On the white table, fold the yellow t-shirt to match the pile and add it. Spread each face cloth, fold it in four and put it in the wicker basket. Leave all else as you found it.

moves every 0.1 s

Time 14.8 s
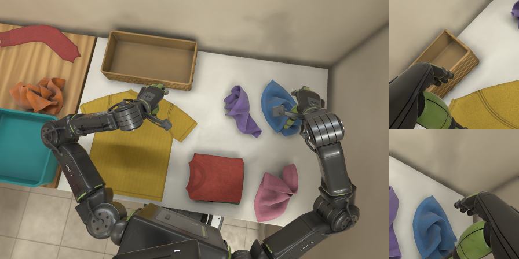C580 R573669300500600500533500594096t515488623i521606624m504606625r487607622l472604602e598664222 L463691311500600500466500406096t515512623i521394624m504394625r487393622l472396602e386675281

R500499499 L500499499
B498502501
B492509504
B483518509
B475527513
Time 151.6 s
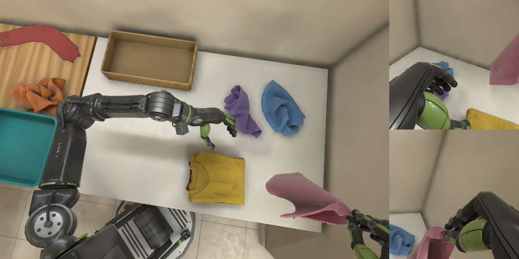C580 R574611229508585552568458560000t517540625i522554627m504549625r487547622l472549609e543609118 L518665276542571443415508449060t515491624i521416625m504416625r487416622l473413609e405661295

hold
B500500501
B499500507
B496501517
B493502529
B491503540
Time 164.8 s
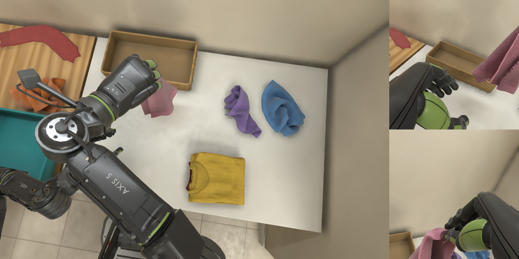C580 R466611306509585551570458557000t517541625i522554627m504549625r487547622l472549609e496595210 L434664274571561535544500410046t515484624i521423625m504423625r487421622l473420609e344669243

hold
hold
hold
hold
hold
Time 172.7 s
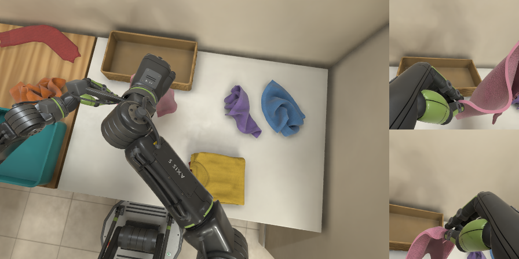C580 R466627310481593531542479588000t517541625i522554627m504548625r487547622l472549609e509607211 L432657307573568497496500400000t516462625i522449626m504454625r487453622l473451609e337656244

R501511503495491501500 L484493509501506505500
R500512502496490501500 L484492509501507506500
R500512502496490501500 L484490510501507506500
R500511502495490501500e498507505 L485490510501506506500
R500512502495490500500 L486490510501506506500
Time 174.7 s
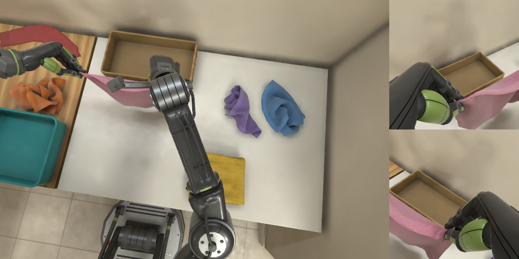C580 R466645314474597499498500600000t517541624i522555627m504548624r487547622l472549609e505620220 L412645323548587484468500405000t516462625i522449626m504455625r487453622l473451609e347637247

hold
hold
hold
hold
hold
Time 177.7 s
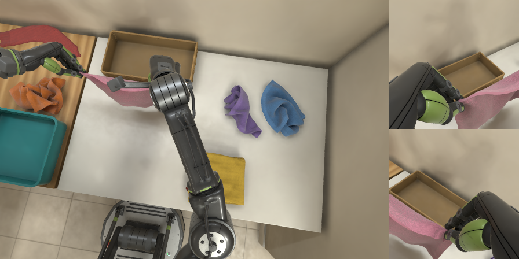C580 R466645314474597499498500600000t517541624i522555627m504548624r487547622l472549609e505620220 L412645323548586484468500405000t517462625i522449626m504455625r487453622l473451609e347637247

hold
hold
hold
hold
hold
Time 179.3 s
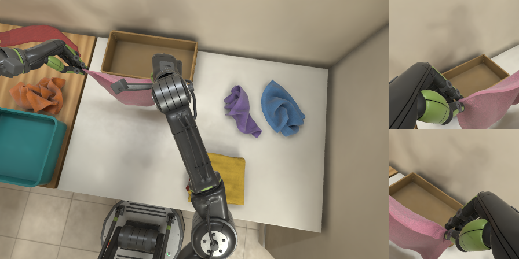C580 R468647317477597506498493600000t517541624i522555627m504548624r487547622l472549609e506621220 L413646326545589491468506406000t517462625i522449626m504455625r487453622l473451609e348637248

R508508508510500497500 L507505509510500504500
R509509507510500497500 L507507508511499504500
R508511505510501497500 L507508506511499503500e497506500
R506512503509501498500e511506495 L505509504510499503500
R503512500508500499500 L503509502509499502500
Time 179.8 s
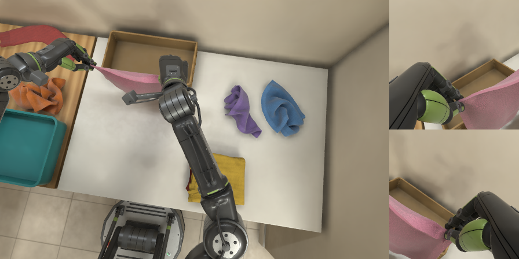C580 R473652322481596522498477597000t517541624i522555627m504548624r487547622l472549609e513625217 L416650331539592507468520407000t517462625i522449626m504455625r487453622l473451609e348640248

R500511496506500499500 L501510500507499500500
R499513491505500500500 L500512496505499499500
R497513485504500500500 L498512490504500499500
R497513480503500500500 L497512485504500498500
R496512478503500500500 L496512480504500498500
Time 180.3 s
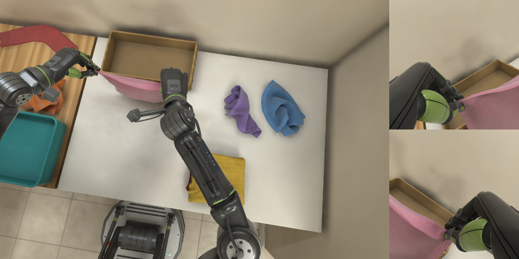C580 R472660317482593532498468595000t517541624i522555627m504548624r487547622l472549609e521628211 L417657329539590518469531410000t517461625i522448626m504455625r487453622l473451609e340647246

R496513478502500500500 L496513477
R496513480 L496514477501501500500
R497513482e508504493 L496514479
R497513482e507502493 L497513481
R496512482 L497513482
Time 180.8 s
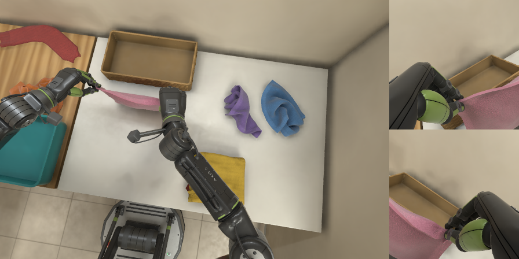C580 R471667307482593533499466594000t517541624i522555627m504548624r487547622l472549609e527631206 L415665318540590520469534411000t517461625i522448626m504455625r487453622l473451609e330654242

R497512482499500500500 L497513481
R497512482498500500500 L497512481499500500500
R497512482 L497512482
R497512483499499500500 L496513482499500500500
R497513483 L497513482498500501500e491505494
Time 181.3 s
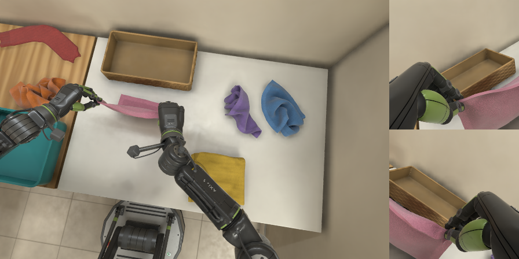C580 R469674297482593532498468595000t517541624i522555627m504548624r487547622l472549609e531634202 L413673309540590519469533411000t517461625i522448626m504455625r487453622l473451609e324659238

R497513483498500500500 L497512482e492502495
R497513483 L498513482
R497513483 L497514483499500500500
R496514483499500500500 L497513483498501500500
R497513484498500500500 L497514483
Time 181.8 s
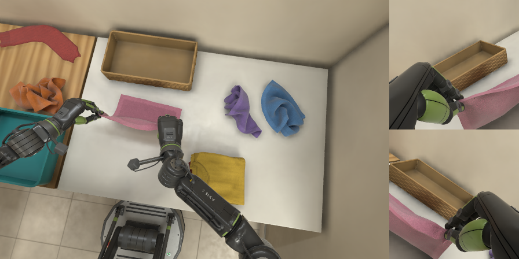C580 R468682289482594530499470595000t517541624i522555627m504548624r487547622l472549609e534637198 L412680300539591517469530410000t517461625i522448626m504455625r487453622l473451609e319661234

R497514484 L497514483499500501500
R497514484 L497514483498500501500
R498514484499500500500 L497514483
R497514484498500500500e503503496 L498514483499500500500
R497514484 L498514483499500500500
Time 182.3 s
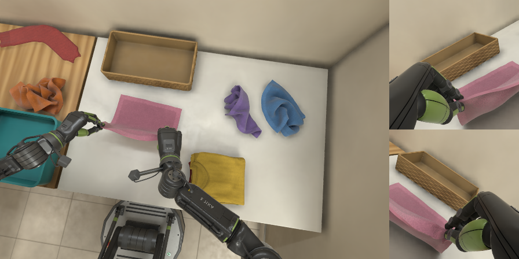C580 R467690280482595527499472596000t517541624i522555627m504548624r487547622l472549609e536641195 L411688291538591515469528409000t517461625i522448626m504455625r487453622l473451609e315665231

R497514484499500499500 L497514484498500501500
R497515484498500499500 L497515484
R497514484498500500500 L497515483499500501500
R497515484498499500500 L497515483498500501500
R497514485 L497514484
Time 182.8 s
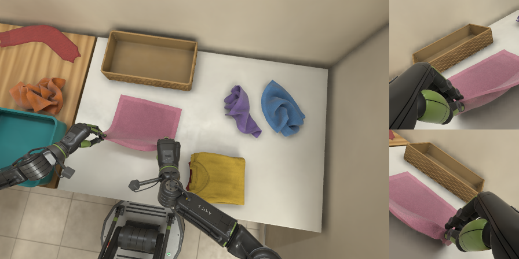C580 R465698272482595524498475597000t517541624i522555627m504548624r487547622l472549609e537645193 L409697282537592512469525408000t517461625i522448626m504455625r487453622l473451609e312669227

R498515485498500500500 L498514484498500500500
R498515485 L498515484
R497515485498500500500 L498515484498500501500e495503495
R497515485 L497516485
R497515485498500500500e501505498 L497515485498500501500
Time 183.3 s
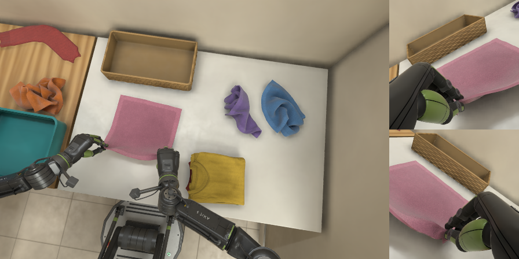C580 R464707264482596521498478598000t517541624i522555627m504548624r487547622l472549609e538649191 L408706274536593510469522408000t517461625i522448626m504455625r487453622l473451609e309672223

R498515484498500500500e501505497 L497516484
R497514485498500500500e500504499 L498515484498501501500
R497514485497500500500e500505499 L498514484497501501500
R497513486497500500500 L497512486497500501500
R498511487 L497511487
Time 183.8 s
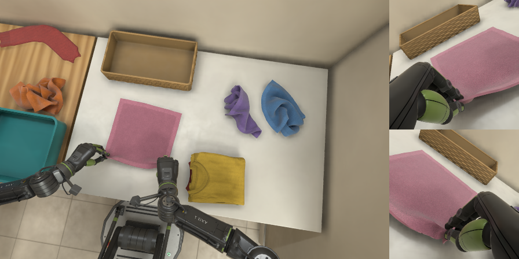C580 R463714257482597517499482598000t517541624i522555627m504548624r487547622l472549609e539652190 L407713267535594506468518407000t517461625i522448626m504455625r487453622l473451609e308675220

R498508488498500500500 L498509488498500500500
R499506490498500500500 L499507490497500501500
R499505493498500500500 L499505492
R499504495 L500503494
R499502497499499500500
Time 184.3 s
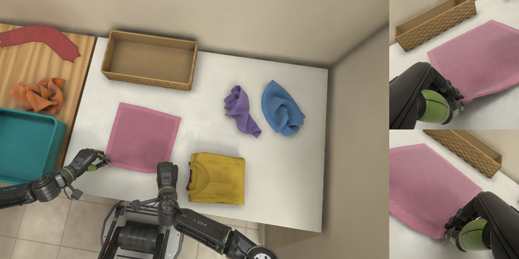C580 R462719252482597514499486599000t517541624i522555627m504548624r487547622l472549609e539654189 L406718262533594503468514406000t517461625i522448626m504455625r487453622l473451609e307677218

L500500498
hold
hold
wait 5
R500499499t505543472i496469484m501490494r500502500l500502500 L499499499t505456472i496527485m501509493r500498500l499498501
R500499498t501522488i498487493m500503498r499512501l499509501 L498499498t501477488i498510494m500495498r500491501l497491501
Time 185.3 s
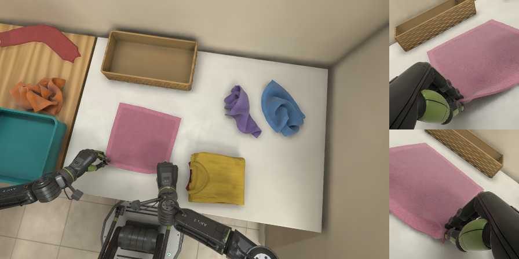C580 R462719252482597513498486599000t517541624i522555627m504548624r487547622l472549609e539654189 L406718262533594503468514406000t517461625i522448626m504455625r487453622l472450609e307677218

R500499497t499493499i499509500m500517501r500520500l499519501 Lt499505498i499488500m500481500r499481501l499483501
R500499496t498482500i499515499m501519501r500519500l500521500 L499499498t498517500i499483500m500478501r499478501l500482500
R500499496t499478501i499515498m501519501r501512499l501514499 L499499498t499520501i500483499m500478501r500486499
R501499497t499484501r501506499 L498499497t499514501i500490499m500489500r501493499l501492499
R501499497t500495500i500503499m500504500l501502499 Lt500504500i500497499m500497500
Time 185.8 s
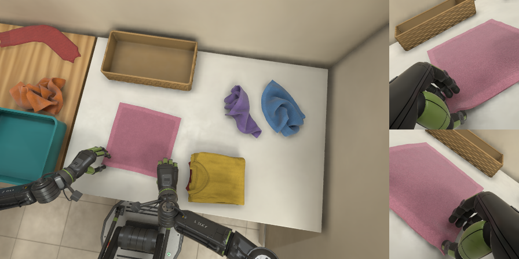C580 R462719250482597513498486599034t515522624i521571625m504571625r488569622l472572610e539654188 L405718261533594503468514406033t515477624i521429625m504429625r487430622l472430610e306677217

R500498497t500501500i500499500m500499500 L498498498i500501500
R500494497 L498493497t500499501
R501489497 L497489497
R501486496 L497486497
R501487496 L497487498
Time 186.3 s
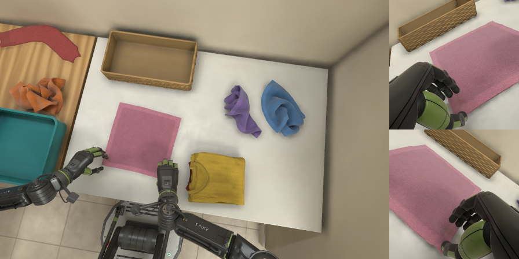C580 R463715249482597513498486599033t515523624i521571625m504571625r488570621l473573609e540653187 L404715260533594503468514406032t515477625i521430625m504429625r488429622l472427609e305675217

R501492498 L498492498
R500496499
hold
hold
hold
hold
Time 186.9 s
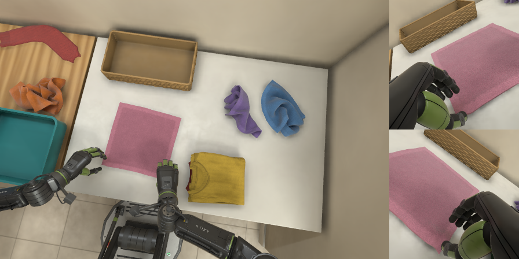C580 R463713249482597513498486599033t515523624i521570625m504571625r488570621l473573609e541652186 L403713259533594503468514406032t515477625i521430625m504429625r488429622l472427609e304674217

R500495502500501499500 L501494503500500502500
R501491507499502498500 L502490508499499503500
R502485512498503498500 L504485513499499506500
R503481515497504497500e493483515 L505481517499499508500
R504480520496505497500e491481518 L506481522499498508500
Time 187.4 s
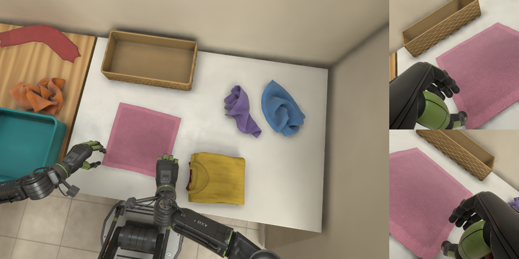C580 R464707255487599511503490599033t515523624i521570625m504571625r488570621l473573609e539648190 L405706266524597501468509406032t515477625i521430625m504429625r488429622l472427609e309671223

R504482524496505496500e490486519 L507485526499498508500
R505489527496505497500e490492519 L508491529499498507500
R507495529497505497500e489495518 L508496532499498506500
R508498531497505498500 L509499534499499505500
R508498532497505498500 L509499535500499504500
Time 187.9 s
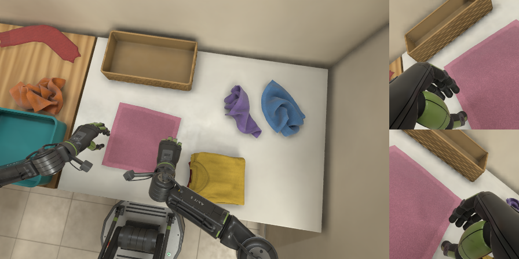C580 R468704270492600504512497599033t515523624i521570625m504571625r488570621l473573609e533643200 L409704283513599499470503405032t515477625i521430625m504429625r488429622l472427609e322667234

R509499533498505498500 L509499535500498504500
R509498534498505498500e486496517 L509498536499498504500e524492515
R509499533498504499500e485496517 L508499535499498503500
R508498531499503499500e485498516 L508499534500498503500
R507499528500503498500e485499515 L508499532501499503500
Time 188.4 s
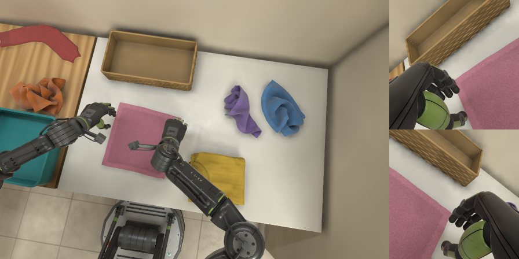C580 R472704288495600500519500598033t515523624i521570625m504571625r488570621l473573609e526641209 L413704303506600497473499404032t515477625i521430625m504429625r488429622l472427609e335664242

R506501526500503498500 L507500530502499503500
R506508524500503498500 L506507527502498503500
R505516522500503498500 L506514525
R504522518500502498500 L505520520501499502500
R502521514500501498500 L504521516501499503500
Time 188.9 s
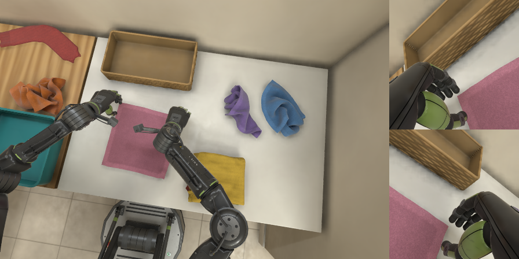C580 R475712301499600499523501597033t515523624i521570625m504571625r488570621l473573609e518645216 L417711316502600499475499403032t515477625i521430625m504429625r488429622l472427609e348665245

R501516509 L503517511
R501511505501501499500 L502512506501500501500
R501505502 L500505502
R499501500
R499499499 L499499499
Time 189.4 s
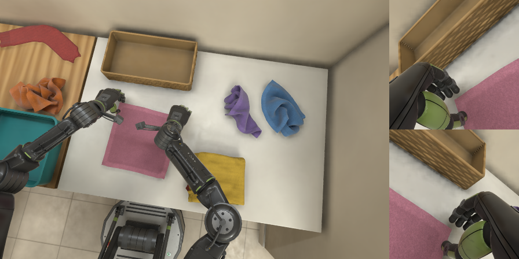C580 R476716303500600500524500597033t515523624i521570625m504571625r488570621l473573609e515648218 L417715319500600500476500403032t515477625i521430625m504429625r488429622l472427609e353667245

hold
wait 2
R499501499 L499501500
R498504499 L499504501
R498507500 L500507501
R498508500 L500508501
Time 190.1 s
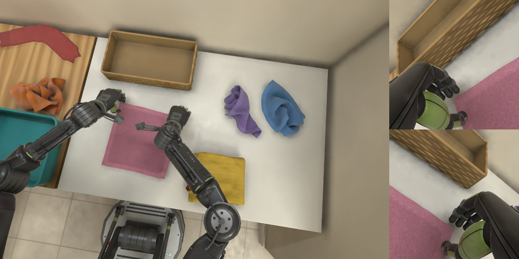C580 R475718303500600500524500597033t515523624i521570625m504571625r488570621l473573609e514650218 L417717320500600500476500403032t515477625i521430625m504429625r488429622l472427609e353667245

R499507499 L500506501
R499504499 L499504500
R499502499 L499502499
R499502499 L499502498
R500502499t500504499i500499500r500496500l500496500 L500502498
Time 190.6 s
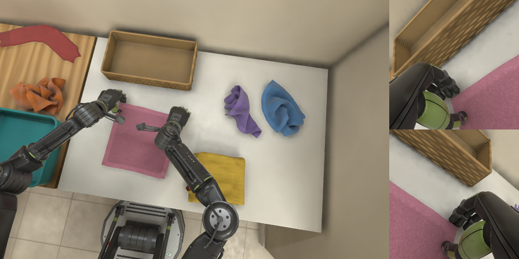C580 R475721303500600500524500597033t515523624i521570625m504571625r488570621l473573609e514651218 L417720321500600500476500403032t515477625i521430625m504429625r488429622l472427609e354669245

R500502499t501510498i500496499m500498499 L500503499
R500503499t502516497i500493499m500497500
Rm500497499l500498500
Rt501506499i500497500m500497500r500498500l500497500 L499503499
R499502499t500499500r500496500l500496500
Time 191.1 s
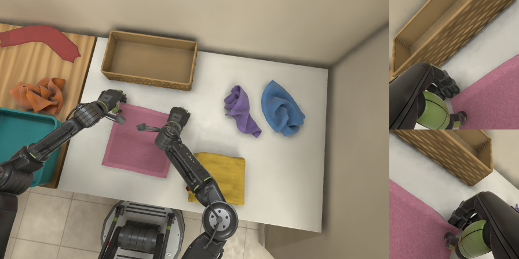C580 R475722303500600500524500597014t516537622i521564624m504568624r488566621l473568609e513652219 L417720320500600500476500403032t515477625i521430625m504429625r488429622l472427609e354669245

R499502499t499496502i500501501
Rt499495502l500498500
R500502499t499494502m500500501r500499500 Lt501500499
Rm500499501r500498500l500498500
hold
Lt501499500r500505500l500505500
Rt500506499i500494499m500497499 L499502498t501485497i500508498m500504499
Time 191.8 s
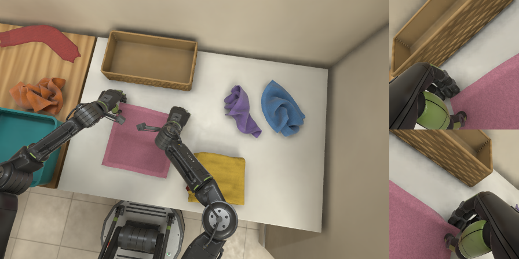C580 R475722304500600500524500597015t516535622i521565625m504565625r488561621l472563609e513652219 L417720320500600499476499403032t515477623i521430625m504429625r488429622l472427609e354669245

R499503496t502522491i500486495m500492497 L499502497t503468489i500517495m500508497
Rt505536480i499478491m500488495r500499500l500499500 L499503497t506455478i499524491m500513495r500502500
R500502497t506536478i499479490m500488495r500498500l500498500 L499501498t505466481i499519492m500512496r500504500l500503500
R500503496i500478491l500498500 L499500498t504474485i499518493m500509498r500505500l500505500
Rm501491497r500498500l500498500 L499501497t505475485i500520493m501507499r500505500l500505500
